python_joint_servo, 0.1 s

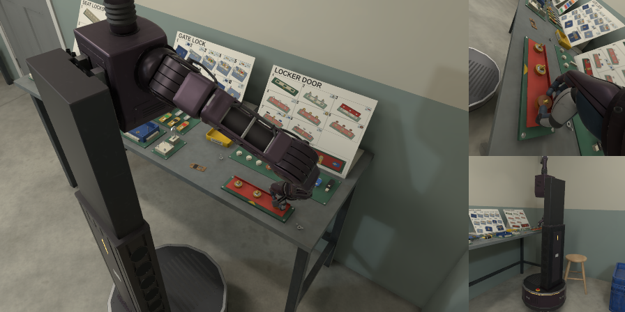R joints 44 60 -104 79 -28 22 66, 337 -271 831, 0 0 -100, 33 94 0, 13, tips 14 21 91, 15 55 92, 5 36 57, -9 35 50, -18 34 46. Torso joints 854. Base. Camera -311 -772 1803, 49 54 -68, 74 -67 0
arm.servo_j([0.761, 1.054, -1.814, 1.376, -0.492, 0.379, 1.153])
arm.gripper.move(0.013)
arm.move_thumb(0.014, 0.021, 0.091)
arm.move_index(0.015, 0.055, 0.092)
arm.move_middle(0.005, 0.036, 0.057)
arm.move_ring(-0.009, 0.035, 0.050)
arm.move_little(-0.018, 0.034, 0.046)
torso.move(0.854)
base.move(0.000, 0.000, 0.000)

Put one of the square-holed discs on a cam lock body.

arm.servo_j([0.749, 1.050, -1.806, 1.365, -0.487, 0.382, 1.143])
arm.gripper.move(0.009)
arm.move_thumb(0.014, 0.022, 0.090)
arm.move_index(0.015, 0.051, 0.090)
arm.move_little(-0.017, 0.034, 0.045)
